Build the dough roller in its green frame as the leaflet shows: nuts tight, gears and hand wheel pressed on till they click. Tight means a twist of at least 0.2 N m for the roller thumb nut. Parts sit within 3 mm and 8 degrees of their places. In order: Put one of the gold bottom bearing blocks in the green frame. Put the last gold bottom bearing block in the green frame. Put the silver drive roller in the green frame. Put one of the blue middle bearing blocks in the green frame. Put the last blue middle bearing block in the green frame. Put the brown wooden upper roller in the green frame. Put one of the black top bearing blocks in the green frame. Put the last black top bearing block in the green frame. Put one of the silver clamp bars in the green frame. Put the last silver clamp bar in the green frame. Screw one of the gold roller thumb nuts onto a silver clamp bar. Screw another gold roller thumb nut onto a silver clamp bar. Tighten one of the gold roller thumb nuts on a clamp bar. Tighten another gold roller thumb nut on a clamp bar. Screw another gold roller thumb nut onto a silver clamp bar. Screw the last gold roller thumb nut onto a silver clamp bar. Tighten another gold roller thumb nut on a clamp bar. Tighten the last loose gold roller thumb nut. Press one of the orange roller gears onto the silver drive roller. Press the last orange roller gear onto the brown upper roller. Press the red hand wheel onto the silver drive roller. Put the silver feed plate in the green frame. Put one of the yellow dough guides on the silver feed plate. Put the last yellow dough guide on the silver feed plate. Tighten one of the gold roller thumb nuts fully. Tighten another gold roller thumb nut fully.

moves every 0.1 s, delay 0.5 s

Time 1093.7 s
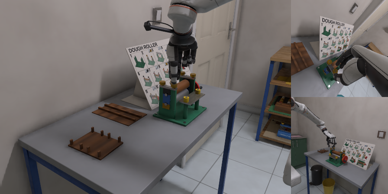C522 R530577489500600500515500599031t522540677i534592678m509592678r486557594l470555585e622478424

R501505500
hold
R502500500
hold
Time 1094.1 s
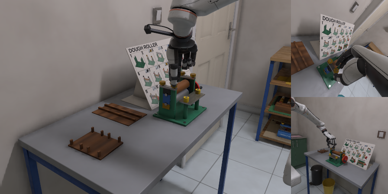C522 R530580489500600500515500599031t522540677i534592678m509592678r486557594l470555585e621478424

hold
R501499500
hold
hold
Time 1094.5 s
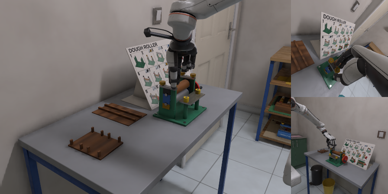C522 R530582489500600500515500599031t522540677i534592678m509592678r486557594l470555585e620478424

R501501500t500502500i500499500m500499500
R501503500t500504500i500497500m500498500
Rt500506500i500495500m500495500
R501500500t499506500i500495500m500495500
Rt499506500i500495500m500495500
Rt500501499i500499500m500495500
Rt500500499m500495500
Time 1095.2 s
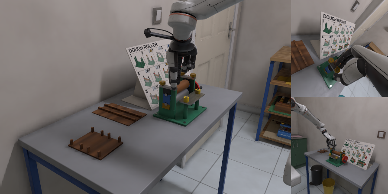C522 R530583489500600500515500599028t522542677i534591678m509591678r486557594l470555585e620479425

Rt501515496i499493498m500495498r500500498l500501498
Rt502527492i498488496m499491495r500500496l501501496
Rt502521494i499492497m499494496r500500496
Rt502522493i498491497m499492496r500500496l501501496
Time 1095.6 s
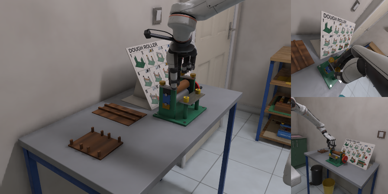C522 R530583489500600500515500599018t521546677i534586678m509585678r486557594l470555585e620479425

R501499501500501500500t502524491i498489496m500490495r500500496l501501496
R501499501500502500500t503528490i498487496m500488495r500500496
R501499501500504500500t504531488i497486495m500487494r500501496l500501497
R501499501500512500500t504534486i497484494m499485493r499501496l500501497
R501499501500522500500t504536485i497483494m499484492r499501496l500501497
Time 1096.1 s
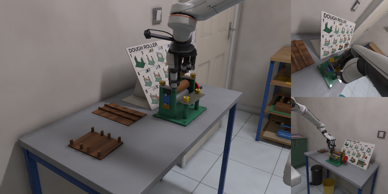C522 R530583489500600500515500599014t521549677i534584678m508584677r486557590l470556581e620479425

R502499502500532500500t506536485r499501497l500501497
R502499502500539500500i496485494r500502498
R503499501500542500500
R504499500499542499500t515536486i496487495m499481491r500502499l500501499
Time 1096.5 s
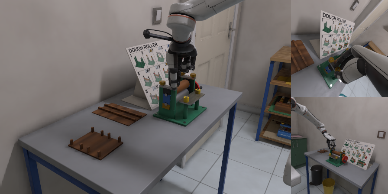C522 R530583489500600500520500598013t521549676i534584678m509584677r487557585l470557576e617480425

R503499500499537499500
R501499502499528500500t518535486i496483494m500487494r499502499
R502499502499516500500
Rt522535486
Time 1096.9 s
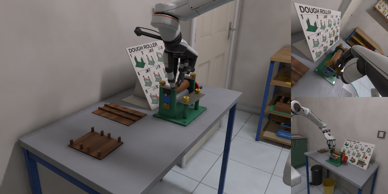C522 R529583490500600501564500577012t512550675i534581677m508586678r486559581l469559573e604487430

hold
Rt524536485
R502499501500503500500
R502498501500511500500t525536485i495483493
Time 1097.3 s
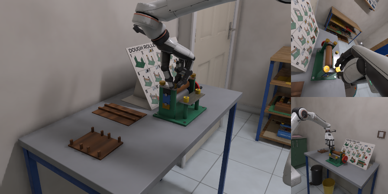C522 R529583489500600501592500539010t510551675i535582677m508583676r486561580l469560572e595495435

R502498501499519500500t526536485
R502499501499523501500
R502499504500522501500i496479492m499489495
R502499505500514500500i496477491m500495498
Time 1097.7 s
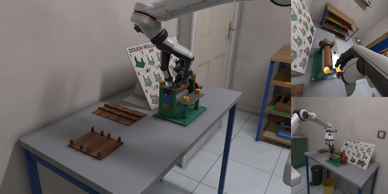C522 R529583489501600500593499537010t510551675i535583677m509583676r485561580l469560572e594495436

hold
hold
Rt522535484i495476490m500496498
Rt516527490i496482494m500497499
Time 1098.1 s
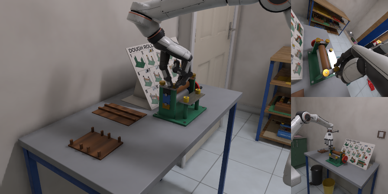C522 R530583488500600500600500509008t516552675i534586678m508576674r485561580l469560572e590501440

R502499505501502501500t506509497i499494498m500499499
R502499505501503501500t500499500i500501500m500501500
Rt501499500i500501500m500501500
R502499505t502498500i500502500m500502500
Rt502498500i500502500m500502500
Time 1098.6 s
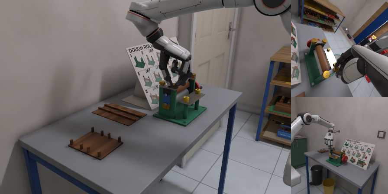C522 R529583488501600499600499505008t516552675i534586678m509576674r485561580l469560572e590502441

Rt503494500i500506500m500507501r500499502l500499502
Rt505492501i499505500m501513503r500500505l500500504
Rt507492501i499502500m501514504r500499506l500498505
Rt504496501m501511503r501495506l502497508
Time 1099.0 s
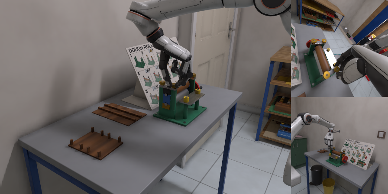C522 R530583489500600500600500503013t514549675i535588678m508578674r485561580l469560572e590502441

Rt501500500m500502501r500496506l502496505
Rm500498500r500499507l501498504
Rl500500503
Rt500501500r500500503l500500502
